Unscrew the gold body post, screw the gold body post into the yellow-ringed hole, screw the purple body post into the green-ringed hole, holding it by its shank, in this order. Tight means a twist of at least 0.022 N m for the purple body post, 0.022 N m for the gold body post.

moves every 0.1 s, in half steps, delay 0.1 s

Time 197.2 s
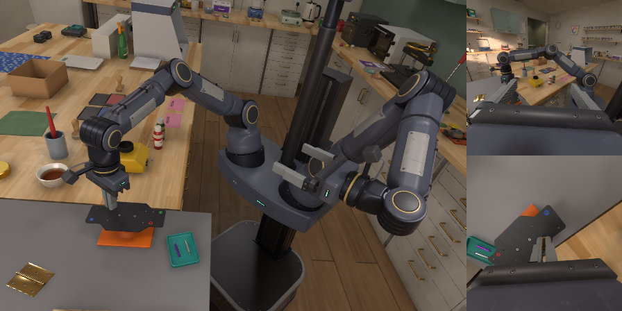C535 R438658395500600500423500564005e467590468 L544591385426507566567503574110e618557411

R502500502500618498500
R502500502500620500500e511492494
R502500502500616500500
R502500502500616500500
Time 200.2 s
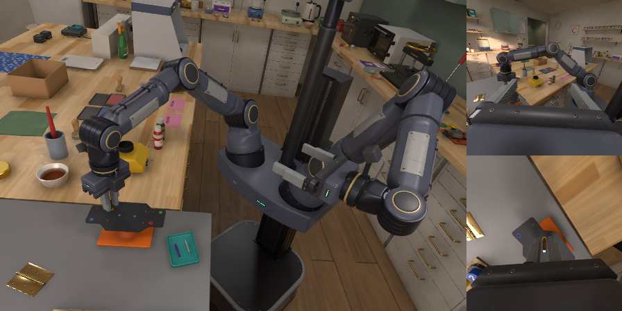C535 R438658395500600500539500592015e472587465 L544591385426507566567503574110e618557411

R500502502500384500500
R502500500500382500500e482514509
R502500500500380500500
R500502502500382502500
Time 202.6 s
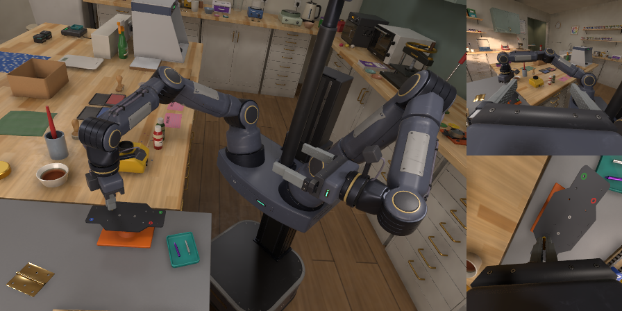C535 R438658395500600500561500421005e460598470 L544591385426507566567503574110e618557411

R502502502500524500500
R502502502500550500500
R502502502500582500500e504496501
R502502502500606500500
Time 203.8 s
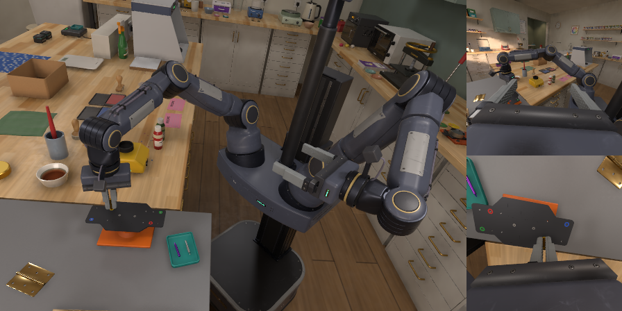C535 R438658396500600500402500481005e465593469 L544591385426507566567503574110e618557411

R500502500500618500500e511492498
R500502500498620500500
R500502500498618500500
R500502500500616500500
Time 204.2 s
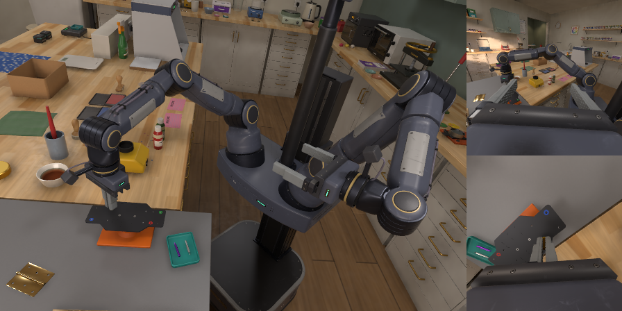C535 R438658396500600500423500564005e467591468 L544591385426507566567503574110e618557411

R500502500500618500500
R500502500500620500500e509494496
R500502500500620500500
R500502500500620500500
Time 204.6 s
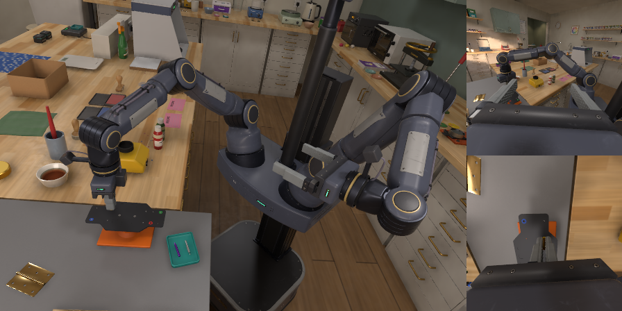C535 R438658395500600500500500600005e470589466 L544591385426507566567503574110e618557411

R500502502500618502500
R500502502498616502500
R500502502498618500500
R500502502500618500500
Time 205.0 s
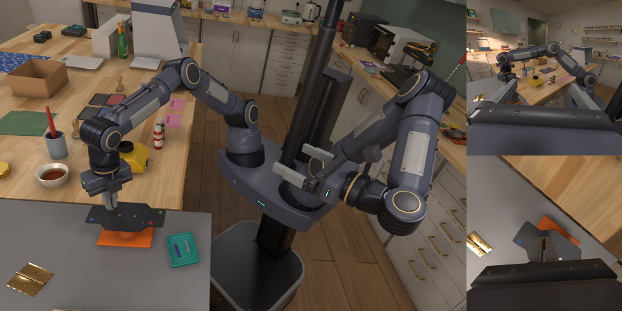C535 R438658395500600500578500562005e473586464 L544591385426507566567503574110e618557411

R500502500500616500500e512496490
R502502502500614500500
R502502502500592500500
R502502502500568500510
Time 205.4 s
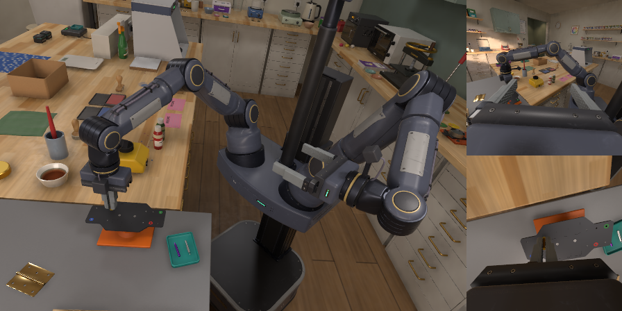C535 R438658395500600500600500491005e476585462 L544591385426507566567503574110e618557411

R502502502500536500500
R502502502500512500500
R500500500
hold
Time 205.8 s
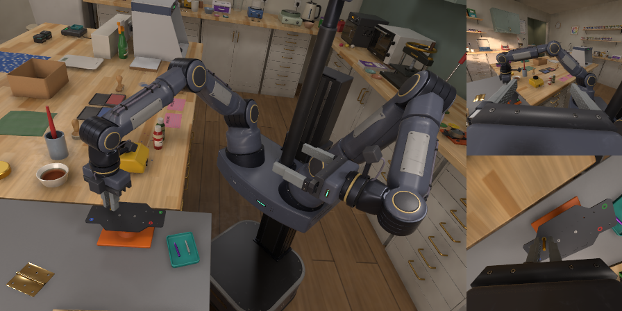C535 R438658395500600500592500460015e478584461 L544591385426507566567503574110e618557411

hold
hold
R502502502500476500500
R502502502500446500500
R501500504500416502500
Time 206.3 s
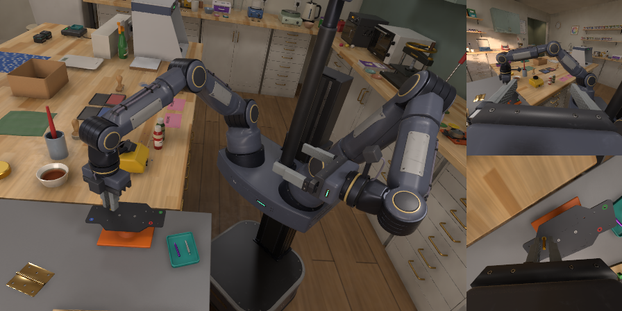C535 R438658395500600500593500462015e477585461 L544591385426507566567503574110e618557411

R502500502500394502500
R500500502500384500500
R500500502500382500500e477512512
R500500502500382500500
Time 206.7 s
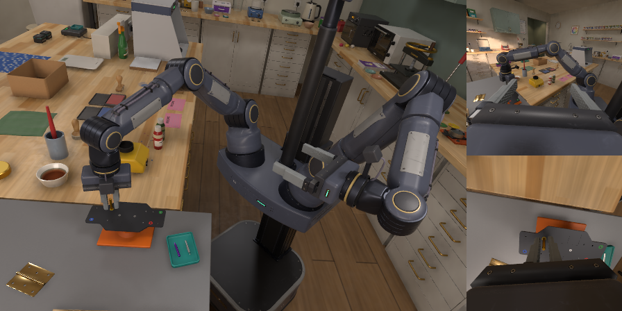C535 R438658395500600500592500539015e475585463 L544591385426507566567503574110e618557411

R500502502500380500500
R502502500500382500500
R502502502500382500500
R502502502500382500500
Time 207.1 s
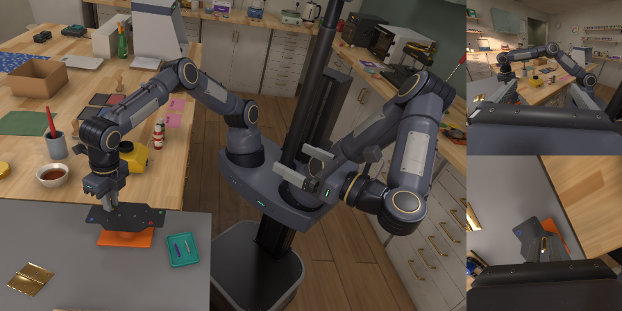C535 R438658395500600500528500596015e471587465 L544591385426507566567503574110e618557411

R502502502500384500500
R502500500500380500500e482514509
R500500502500380500500
R500500502500382502500
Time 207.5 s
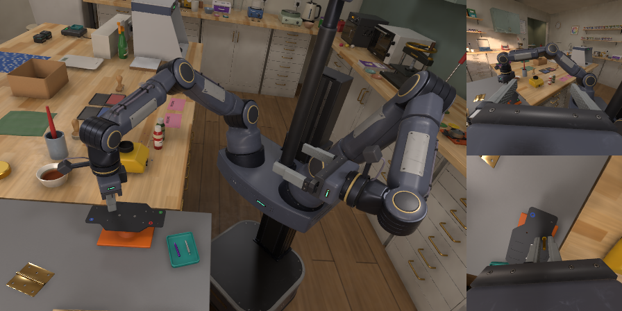C535 R438658395500600500442500582015e468590467 L544591385426507566567503574110e618557411

R502502502500380502500
R502500502500382500500
R500500502500384500500
R502502500500384500500
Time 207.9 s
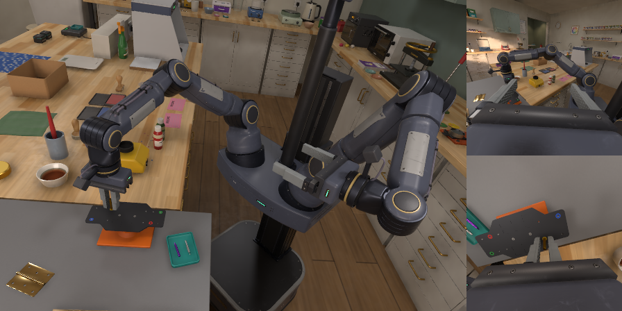C535 R438658396500600500400500506015e465592469 L544591385426507566567503574110e618557411

R502502500500380500500e485518505
R500502502500380500500
R500500502500380502500
R502500502500382502500
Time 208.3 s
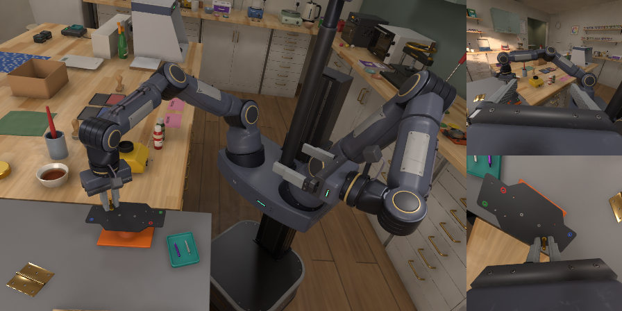C535 R438658395501600500433500426015e463595470 L544591385426507566567503574110e618557411

R502502502500382500500
R502502502500380500500
R502502500500384500500e491516504
R502500502500406500500
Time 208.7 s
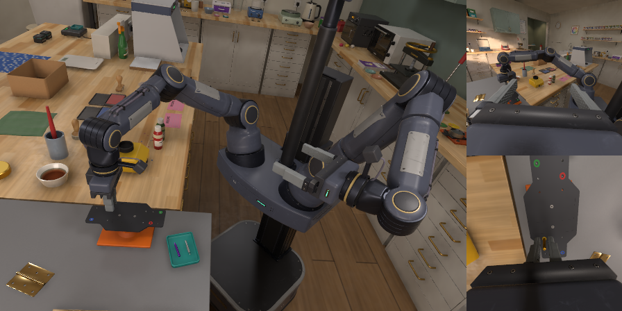C535 R438658395500600500516500401015e461597470 L544591385426507566567503574110e618557411

R500500502500434500485
R500500502500466500500
R502502500500490500500
hold
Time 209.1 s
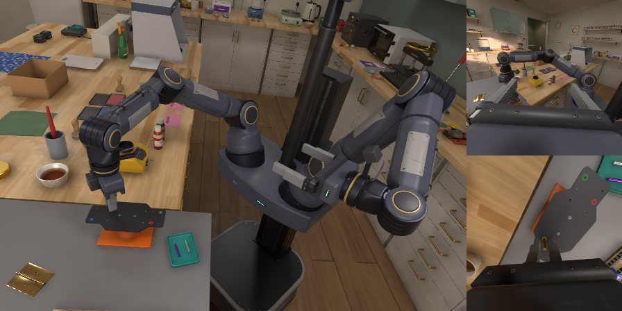C535 R438658395500600500562500421015e460599470 L544591385426507566567503574110e618557411

hold
hold
R502500502498504500500
R502500502498524500500
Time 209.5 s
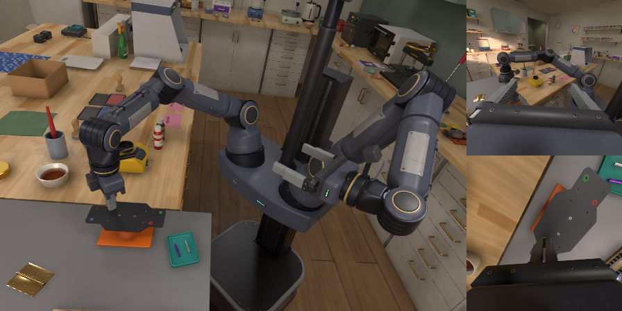C535 R438658395500600500563500422005e460599470 L544591385426507566567503574110e618557411

R502500502500550500500
R502500502502582500500
R502500502500606500500e505494497
R502500502500616500500
